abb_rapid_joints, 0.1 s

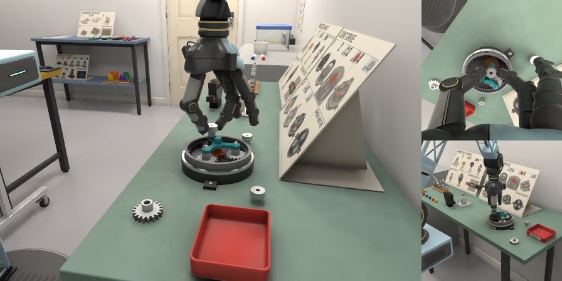R joints -1 31 10 116 -11 35 -22, 635 79 88, 0 0 -100, 76 65 0, 19, tips 0 -23 176, 30 95 176, 0 19 178, -30 95 177. Torso joints 472. Camera 681 -534 313, -7 91 -40, 100 8 1
MoveAbsJ [-1.1,30.8,10.3,115.6,-10.7,34.7,-21.5], vmax, fine, tool0;
g_MoveTo 19.1;
Set_thumb [0.0,-23.2,175.5];
Set_index [30.3,95.0,176.3];
Set_middle [0.0,19.2,177.7];
Set_ring [-30.3,94.7,176.6];
Set_torso [471.5];

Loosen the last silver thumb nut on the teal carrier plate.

MoveAbsJ [3.4,31.3,16.0,115.4,-14.9,35.8,-38.1], vmax, fine, tool0;
g_MoveTo 4.2;
Set_thumb [0.0,-7.5,170.4];
Set_index [30.3,94.9,176.5];
Set_middle [0.0,-3.0,168.8];
Set_ring [-30.3,94.6,176.7];
